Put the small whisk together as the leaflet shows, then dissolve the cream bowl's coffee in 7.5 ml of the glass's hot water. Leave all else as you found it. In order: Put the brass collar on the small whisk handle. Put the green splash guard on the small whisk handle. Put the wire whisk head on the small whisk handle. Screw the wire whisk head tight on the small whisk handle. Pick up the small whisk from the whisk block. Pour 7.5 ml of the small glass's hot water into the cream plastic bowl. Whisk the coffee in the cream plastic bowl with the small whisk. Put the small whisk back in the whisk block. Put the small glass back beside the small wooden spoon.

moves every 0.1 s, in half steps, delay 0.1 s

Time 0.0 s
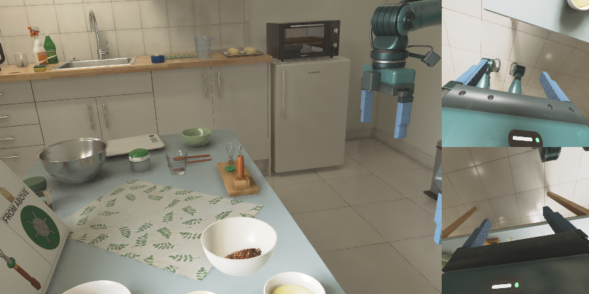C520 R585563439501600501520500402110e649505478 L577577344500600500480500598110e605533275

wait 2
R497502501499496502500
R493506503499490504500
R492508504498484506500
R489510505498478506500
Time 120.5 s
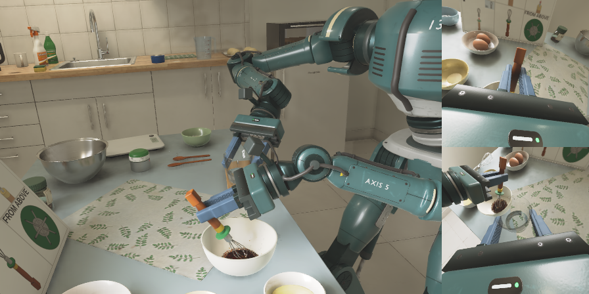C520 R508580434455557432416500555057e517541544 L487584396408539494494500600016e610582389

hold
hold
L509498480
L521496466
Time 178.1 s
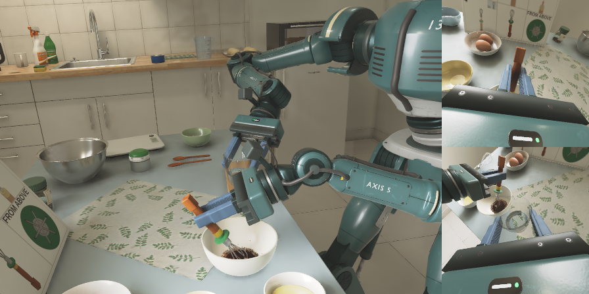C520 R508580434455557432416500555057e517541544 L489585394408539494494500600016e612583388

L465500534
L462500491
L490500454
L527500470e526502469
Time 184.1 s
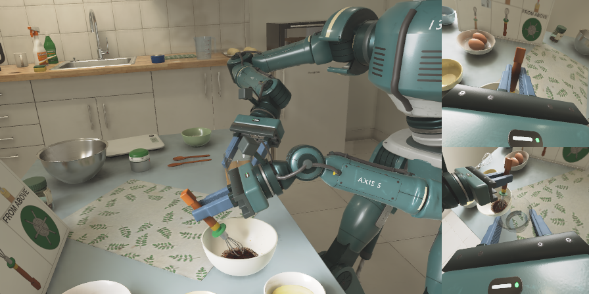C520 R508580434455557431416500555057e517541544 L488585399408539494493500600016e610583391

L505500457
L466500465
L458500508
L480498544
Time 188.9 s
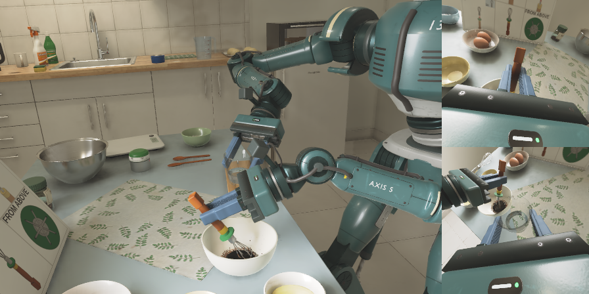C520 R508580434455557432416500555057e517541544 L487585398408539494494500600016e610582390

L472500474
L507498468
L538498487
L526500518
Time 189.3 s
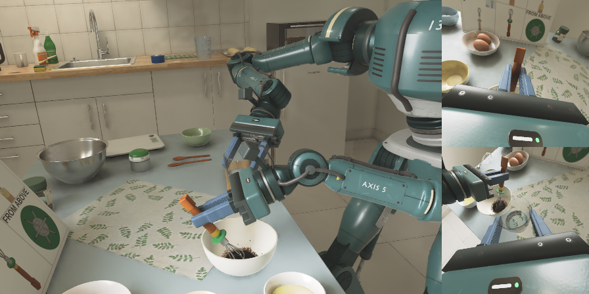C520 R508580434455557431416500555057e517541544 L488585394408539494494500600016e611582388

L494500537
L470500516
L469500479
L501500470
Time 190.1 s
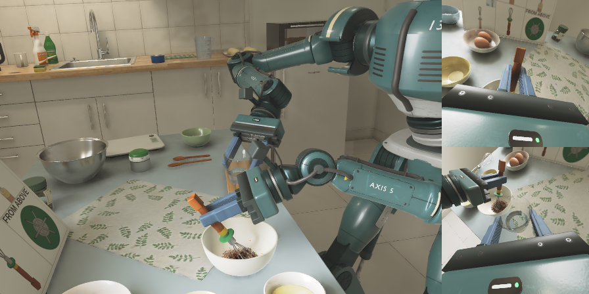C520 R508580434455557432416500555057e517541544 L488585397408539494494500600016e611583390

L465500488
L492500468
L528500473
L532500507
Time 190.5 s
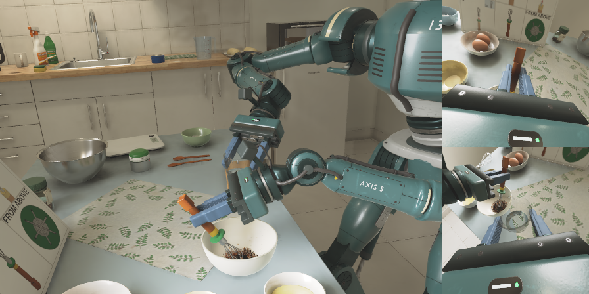C520 R508580434455557431416500555057e517541544 L487585393408539494494500600016e610581388

L511500537e505510513
L480498525
L463500494
L486500474
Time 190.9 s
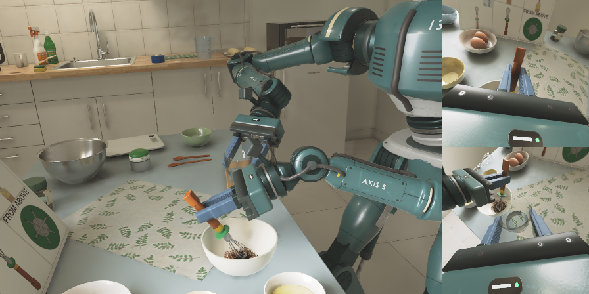C520 R508580434455557432416500555057e517541544 L484585397408539494494500600016e607581390

L521500469
L532500500
L519500532
L485500529
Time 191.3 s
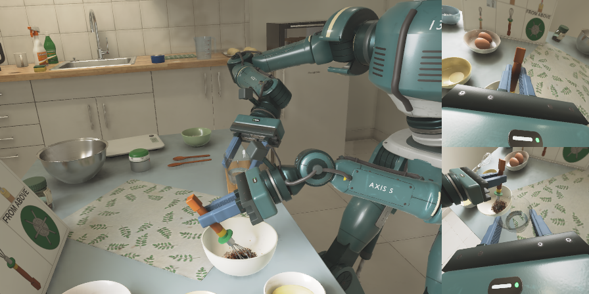C520 R508580434455557432416500555057e517541544 L489585396408539494494500600016e611583389

L462500503
L482498476
L516498465
L531498494
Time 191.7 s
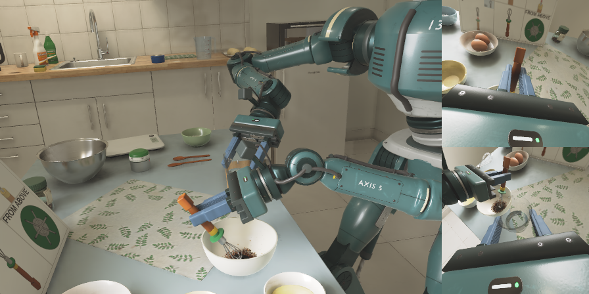C520 R508580434455557432416500555057e517541544 L486585393408539494494500600016e609581388

L527500528
L504500522
L484500499
L482500490
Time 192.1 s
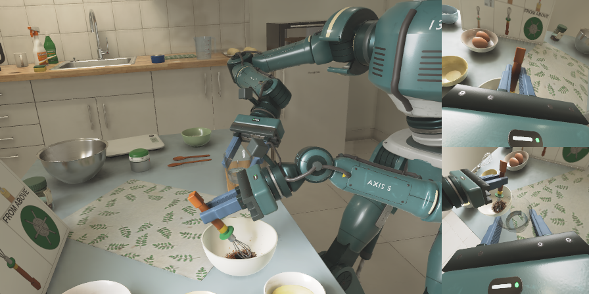C520 R508580434455557432416500555057e517541544 L487585396408539494494500600016e610582389

hold
hold
hold
hold
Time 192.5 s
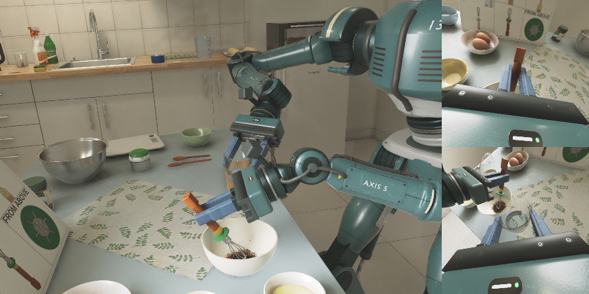C520 R508580434455557432416500555057e517541544 L486585395408539494494500600016e609582389

hold
hold
L493500514
L490500522
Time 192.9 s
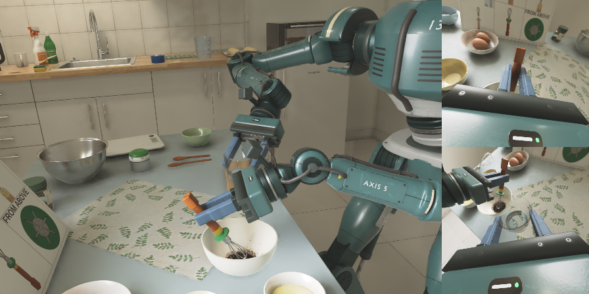C520 R508580434455557432416500555057e517541544 L486585397408539494494500600016e609582390

L513498506
L534500482
L509500470
L473500472
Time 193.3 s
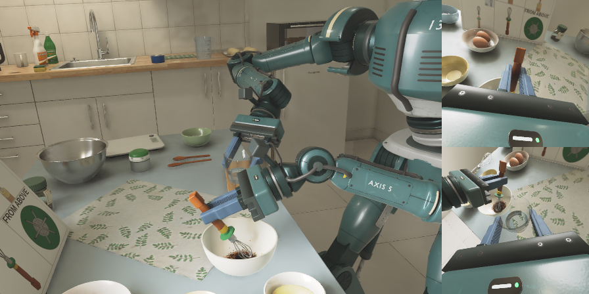C520 R508580433455557432416500555057e517541544 L488585394408539494494500600016e611582388

L469500506
L487500537
L519498525
L538498497
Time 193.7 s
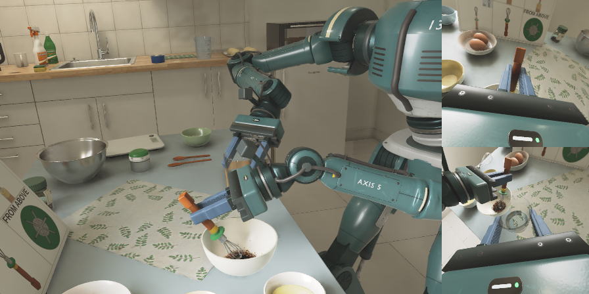C520 R508580434455557432416500555057e517541544 L486585398408539494494500600016e609582391

L515502471
L479500467
L468498500
L479498534e479496517
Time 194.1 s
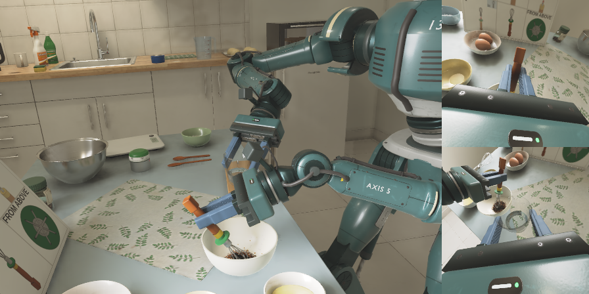C520 R508580434455557432416500555057e517541544 L485585394408539495494500600016e608581389

L513500531e509510508
L538500504
L520500475
L486500464
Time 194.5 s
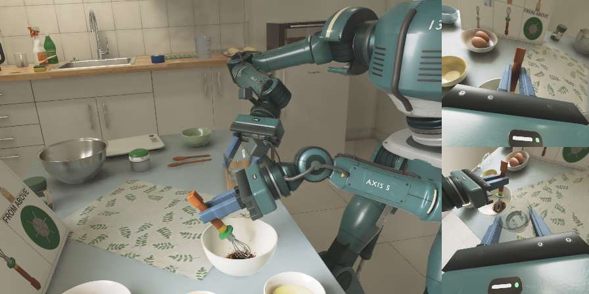C520 R508580434455557432416500555057e517541544 L489585395408539494494500600016e611582388

L470500491
L475500529
L508498532
L537500513
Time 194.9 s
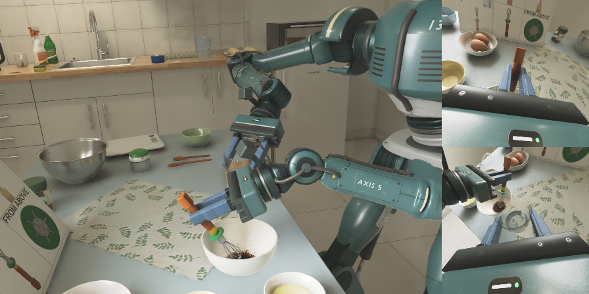C520 R508580434455557432416500555057e517541544 L485585398408539494494500600016e608581390

L525500481
L494500462
L471500485
L469498520
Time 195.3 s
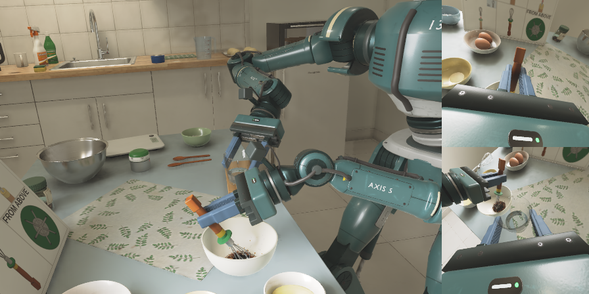C520 R508580433455557432416500555057e517541544 L486585393408539495494500600016e609581388

L500498532
L533498520
L529500486
L501500462
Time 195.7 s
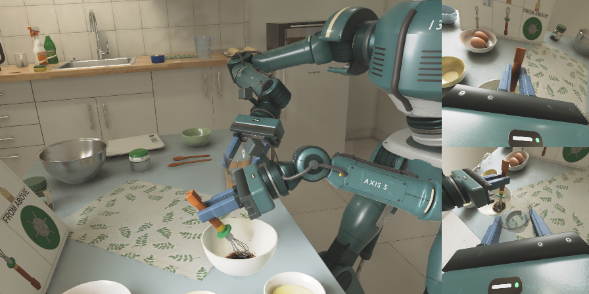C520 R508580434455557432416500555057e517541544 L489585396408539494493500600016e611583389

L474500482
L464500514
L495500533
L531498526
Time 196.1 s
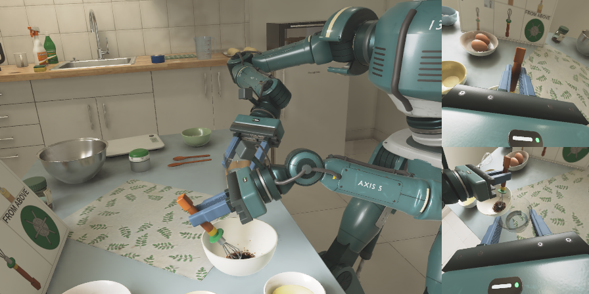C520 R508580434455557432416500555057e517541544 L485585397408539494494500600016e608581391

L531498490
L509500462
L479502478
L464500507
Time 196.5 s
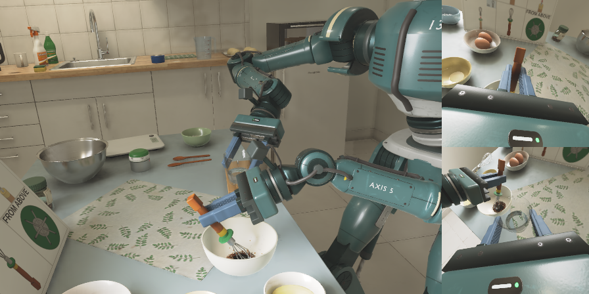C520 R508580433455557432416500555057e517541544 L487585393408539494494500600016e610581388

L488498528
L523498530
L533500498
L518500466
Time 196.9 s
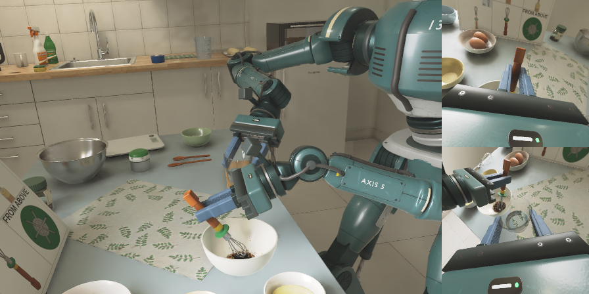C520 R508580434455557431416500555057e517541544 L488585397408539494493500600016e611583390

L485500473
L461500500
L482498526
L515500535e509512511
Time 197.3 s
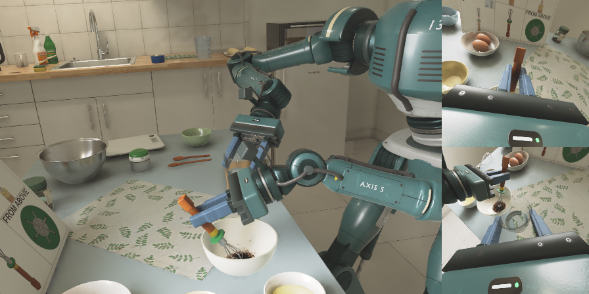C520 R508580434455557432416500555057e517541544 L484585396408539494494500600016e607581390

L519500511
L506500485
L498500482
hold
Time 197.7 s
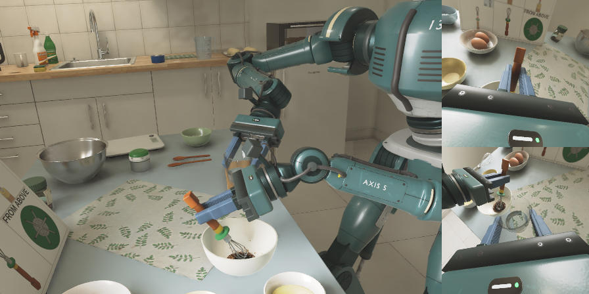C520 R508580434455557432416500555057e517541544 L486585396408539494494500600016e609581389

hold
hold
hold
hold
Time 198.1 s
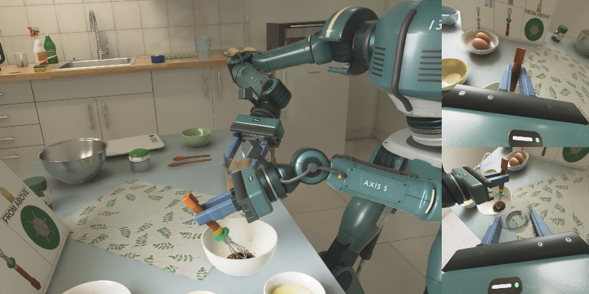C520 R508580434455557432416500555057e517541544 L486585396408539494494500600016e609581389

hold
hold
hold
hold
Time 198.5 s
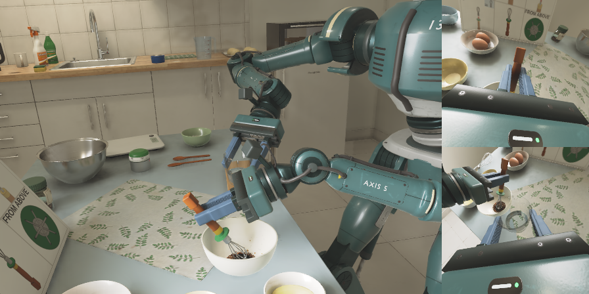C520 R508580434455557432416500555057e517541544 L486585396408539494494500600016e609581389

hold
hold
hold
L516500498
